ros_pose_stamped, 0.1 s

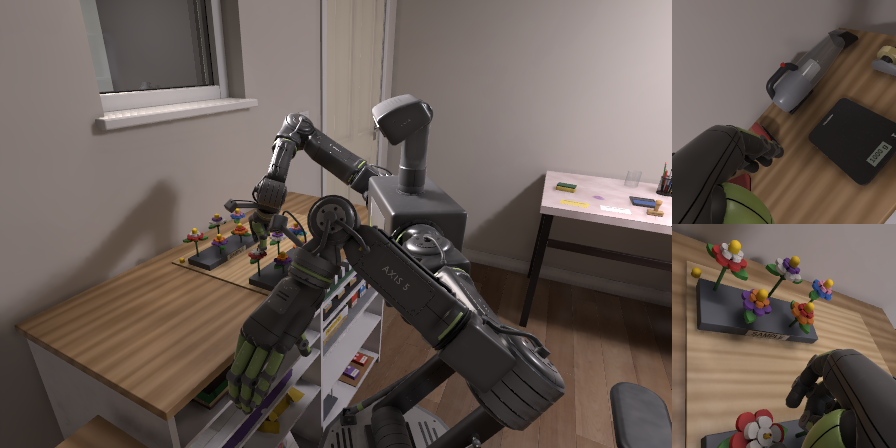R 409 -160 122, 2 0 -100, 33 -94 1, 19, tips 17 23 106, 17 71 108, 6 43 74, -10 40 66, -22 41 58. L 336 456 235, 0 0 -100, -77 -64 0, 96, tips 15 12 123, 21 -106 124, 4 -106 125, -13 -107 122, -28 -104 102. Base. Camera 297 882 637, -10 -91 -40, -99 10 1
right_pose: {position: {x: 0.4094, y: -0.1605, z: 0.1221}, orientation: {x: 0.986, y: 0.167, z: 0.009, w: 0.003}}
right_gripper: {position: 0.0188}
right_thumb: {thumb_x: 0.0169, thumb_y: 0.0231, thumb_z: 0.1060}
right_index: {index_x: 0.0172, index_y: 0.0705, index_z: 0.1077}
right_middle: {middle_x: 0.0061, middle_y: 0.0433, middle_z: 0.0742}
right_ring: {ring_x: -0.0101, ring_y: 0.0403, ring_z: 0.0655}
right_little: {little_x: -0.0219, little_y: 0.0406, little_z: 0.0575}
left_pose: {position: {x: 0.3359, y: 0.4561, z: 0.2354}, orientation: {x: -0.906, y: 0.424, z: 0.000, w: 0.001}}
left_gripper: {position: 0.0960}
left_thumb: {thumb_x: 0.0150, thumb_y: 0.0120, thumb_z: 0.1231}
left_index: {index_x: 0.0211, index_y: -0.1056, index_z: 0.1242}
left_middle: {middle_x: 0.0040, middle_y: -0.1062, middle_z: 0.1253}
left_ring: {ring_x: -0.0126, ring_y: -0.1069, ring_z: 0.1215}
left_little: {little_x: -0.0282, little_y: -0.1044, little_z: 0.1022}
base: {forward: 0.0000, left: 0.0000, turn_left: 0.000}

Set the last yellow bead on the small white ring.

right_pose: {position: {x: 0.4330, y: -0.1893, z: 0.1452}, orientation: {x: 0.982, y: 0.186, z: 0.008, w: 0.004}}
right_thumb: {thumb_x: 0.0163, thumb_y: 0.0233, thumb_z: 0.1068}
right_index: {index_x: 0.0172, index_y: 0.0706, index_z: 0.1077}
right_middle: {middle_x: 0.0062, middle_y: 0.0434, middle_z: 0.0737}
right_ring: {ring_x: -0.0102, ring_y: 0.0404, ring_z: 0.0657}
right_little: {little_x: -0.0215, little_y: 0.0402, little_z: 0.0582}
left_pose: {position: {x: 0.3359, y: 0.4557, z: 0.2355}, orientation: {x: -0.906, y: 0.424, z: 0.000, w: 0.002}}
base: {forward: 0.0001, left: -0.0001, turn_left: 0.000}
